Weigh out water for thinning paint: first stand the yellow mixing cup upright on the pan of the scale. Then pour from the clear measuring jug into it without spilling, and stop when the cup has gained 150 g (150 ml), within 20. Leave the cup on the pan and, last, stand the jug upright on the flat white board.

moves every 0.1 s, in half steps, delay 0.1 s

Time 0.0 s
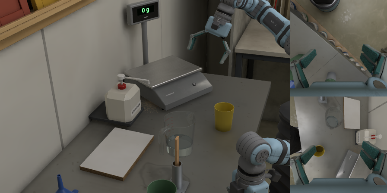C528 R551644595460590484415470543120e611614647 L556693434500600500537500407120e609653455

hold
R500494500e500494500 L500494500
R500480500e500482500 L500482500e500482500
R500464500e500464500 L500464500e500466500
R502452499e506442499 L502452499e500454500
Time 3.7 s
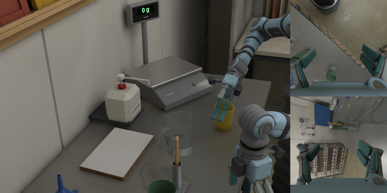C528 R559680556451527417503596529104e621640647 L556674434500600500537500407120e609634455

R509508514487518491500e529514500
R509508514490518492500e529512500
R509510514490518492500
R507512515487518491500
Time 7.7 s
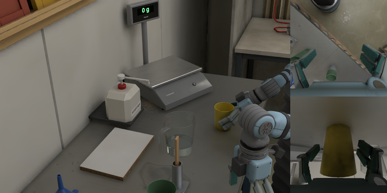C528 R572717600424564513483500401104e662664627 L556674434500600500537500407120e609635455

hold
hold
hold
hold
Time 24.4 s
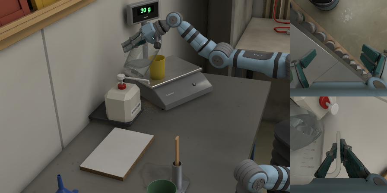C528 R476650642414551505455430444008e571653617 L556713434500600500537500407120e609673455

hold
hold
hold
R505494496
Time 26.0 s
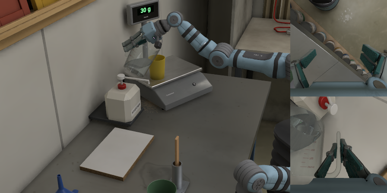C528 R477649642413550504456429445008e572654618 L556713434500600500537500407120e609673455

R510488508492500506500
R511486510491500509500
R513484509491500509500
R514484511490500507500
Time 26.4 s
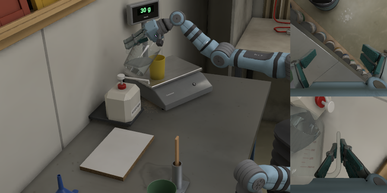C528 R478647644410545500461422451008e575655622 L556713434500600500537500407120e609673455

R513482509489500510500
R514482511489500510500
R512484512490500507500
R511484510490500507500
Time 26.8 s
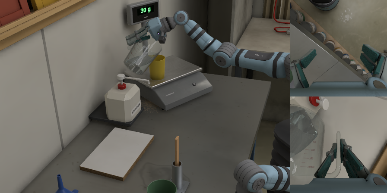C528 R480644646407538497467415458008e578657626 L556713434500600500537500407120e609673455

R513482509491500509500
R513480509491500509500
R514482511492500506500
R513486509492500506500
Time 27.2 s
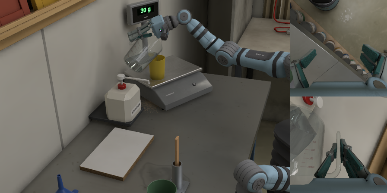C528 R482641649405531493473410466008e581657630 L556713434500600500537500407120e609673455

R510486508494502505500
R507488506495500504500
R505492502497500503500
R504496500
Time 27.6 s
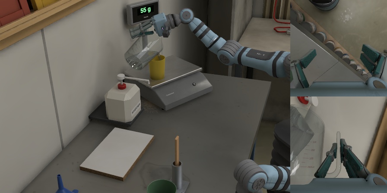C528 R484638651404526491478407472008e584657633 L556713434500600500537500407120e609673455

hold
hold
hold
hold
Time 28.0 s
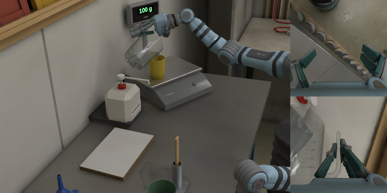C528 R484638651404526492478407472008e584657633 L556713434500600500537500407120e609673455

hold
hold
hold
hold
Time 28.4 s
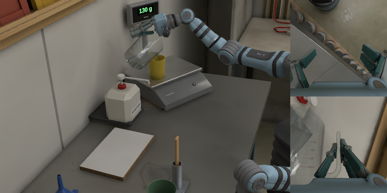C528 R484638651404526492478407472008e584657633 L556713434500600500537500407120e609673455

hold
hold
hold
hold
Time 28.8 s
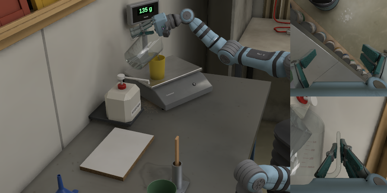C528 R484638651404526492478407472008e584657633 L556713434500600500537500407120e609673455

hold
hold
hold
R501500497
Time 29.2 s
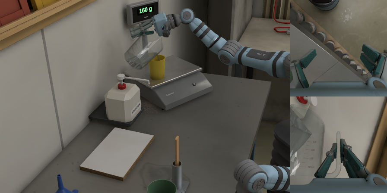C528 R484638651404526492478407472008e584657633 L556713434500600500537500407120e609673455

R495508489506500495500
R489518481516500486500
R484524474523500483500
R480528472525500482500
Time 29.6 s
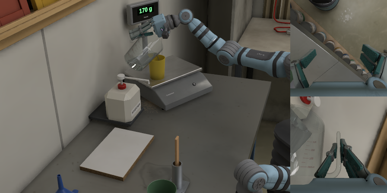C528 R483641650405531493473410466008e581657630 L556713434500600500537500407120e609673455

R480528472524500480500
R483526473526500479500
R486520475523500483500
R488516479517500485500
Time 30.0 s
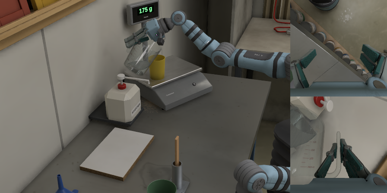C528 R478647644411545501460423450008e574655622 L556713434500600500537500407120e609673455

R493508485511500490500
R499500494
hold
hold
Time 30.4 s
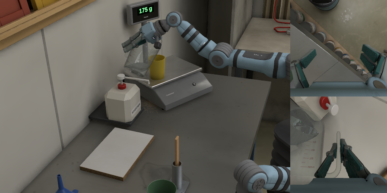C528 R476650641414551505455431443008e571653617 L556713434500600500537500407120e609673455

hold
hold
hold
hold
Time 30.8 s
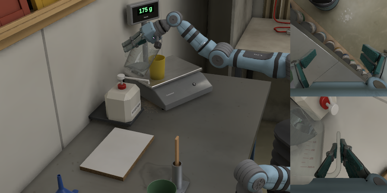C528 R476650641414551505455431444008e571653617 L556713434500600500537500407120e609673455

hold
hold
R503496497
R507486486503496497500
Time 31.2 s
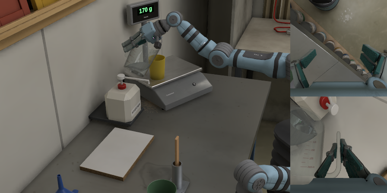C528 R476650641414551505455431444008e571653617 L556713434500600500537500407120e609673455

R512476470508490494500
R517466450515484491500
R516462435518480487500
R513464428521476488500
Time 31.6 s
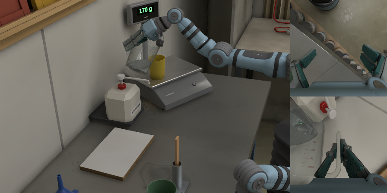C528 R478646635416555503456437437008e570651614 L556713434500600500537500407120e609673455

R511468424524474489500
R509474425525474488500
R507480426526472490500
R505486425525472493500
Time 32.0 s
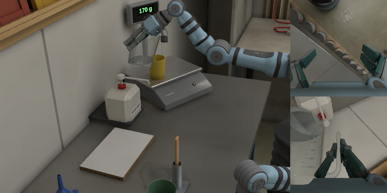C528 R481639620422562499463453420008e566645605 L556713434500600500537500407120e609673455

R503490426525472493500
R502496424525472493500
R500500420526470494500
R499506421524470495500
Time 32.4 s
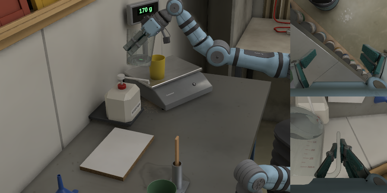C528 R481637603426567496480472406008e564642596 L556713434500600500537500407120e609673455

R497514418524470495500
R494522417523470498500
R493532415522470499500
R492544411520470500500
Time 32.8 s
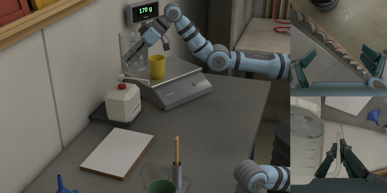C528 R480641586429570492501490400008e562644586 L556713434500600500537500407120e609673455

R492554411518470501500
R491564414513470500500
R492570420509470500500
R495578427505472502500
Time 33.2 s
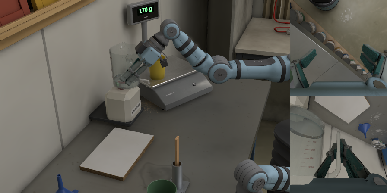C528 R477653566431571485524503403008e561652578 L556713434500600500537500407120e609673455

R497584433503476501500
R500588438502478499500
R501592445500478500500
R502596453498480501500
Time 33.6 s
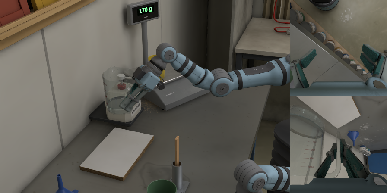C528 R476671551435571473543505410008e563664574 L556713434500600500537500407120e609673455

R503596459498480501500
R504590470500482500500
R504582480500486500500
R504566489503490501500
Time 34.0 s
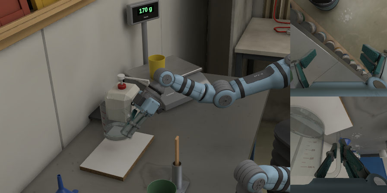C528 R476693541440571462556504417008e565675573 L556713434500600500537500407120e609673455

R503548497503494501500
R503530501
R502518504
R502506504
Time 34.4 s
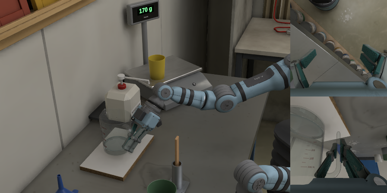C528 R476705539442571459561504421008e567679573 L556713434500600500537500407120e609673455

hold
hold
R500500500
hold
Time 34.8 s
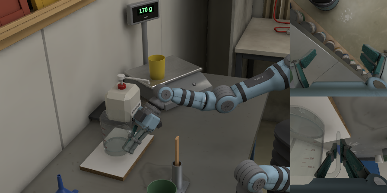C528 R476706540442571460561504421008e567680573 L556713434500600500537500407120e609673455

hold
hold
hold
R500500500500500500520
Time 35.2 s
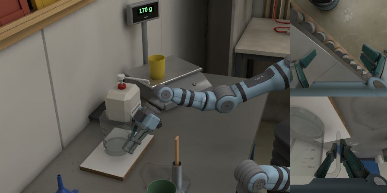C528 R476706540442571460561504421008e567680573 L556713434500600500537500407120e609673455

hold
hold
hold
hold
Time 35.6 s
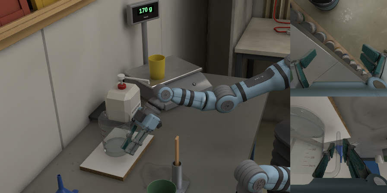C528 R476706540442571460561504421029e567679573 L556713434500600500537500407120e609673455

hold
R510496508
R527492520
R546482532
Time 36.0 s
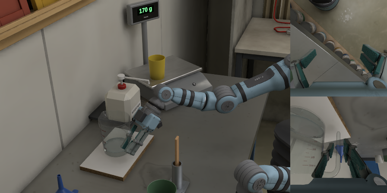C528 R477705540442571460561504421028e567681574 L556713434500600500537500407120e609673455

R564468543
R571454549
R570444547
R568438546
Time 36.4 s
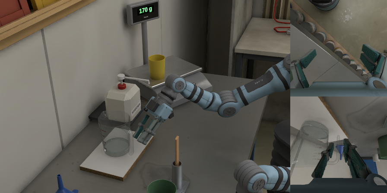C528 R489699549441570460560505420028e572691584 L556713434500600500537500407120e609673455

R562440544
R555448538
R539462526
R523478516
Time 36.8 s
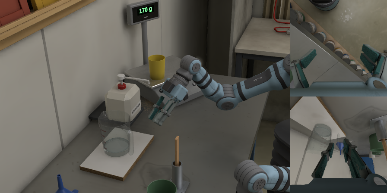C528 R503686558441570460560505420028e574690597 L556713434500600500537500407120e609673455

hold
hold
R500500500500500500500
hold
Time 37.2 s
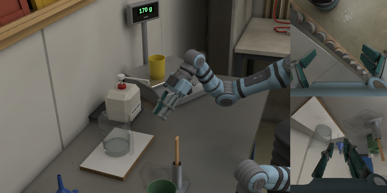C528 R506683560442571460560505420028e574689600 L556713434500600500537500407120e609673455

hold
hold
hold
R498500501
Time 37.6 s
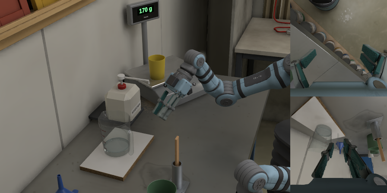C528 R506683560442571460560505420028e574689600 L556713434500600500537500407120e609673455

hold
R498498501
hold
hold
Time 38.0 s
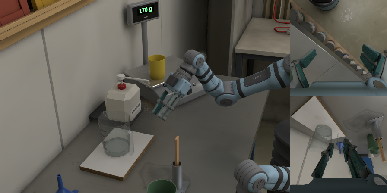C528 R506683561442571460560505420028e574688600 L556713434500600500537500407120e609673455

hold
hold
hold
hold
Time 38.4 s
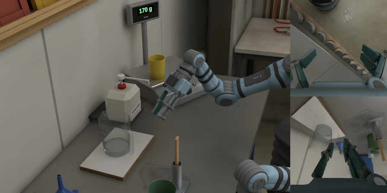C528 R506683561442571460560505420028e574688600 L556713434500600500537500407120e609673455

hold
hold
hold
hold
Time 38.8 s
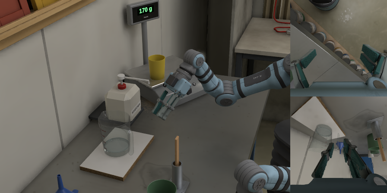C528 R506683561442571460560505420028e574688600 L556713434500600500537500407120e609673455

hold
hold
hold
hold
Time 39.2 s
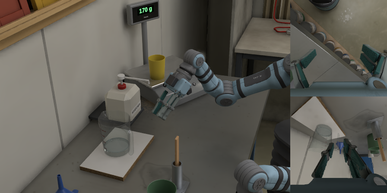C528 R506683561442571460560505420028e574688600 L556713434500600500537500407120e609673455

hold
hold
hold
hold
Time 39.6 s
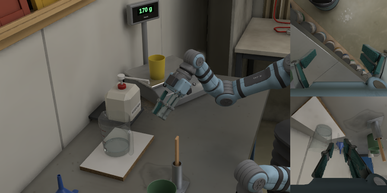C528 R506683561442571460560505420028e574688600 L556713434500600500537500407120e609673455

done
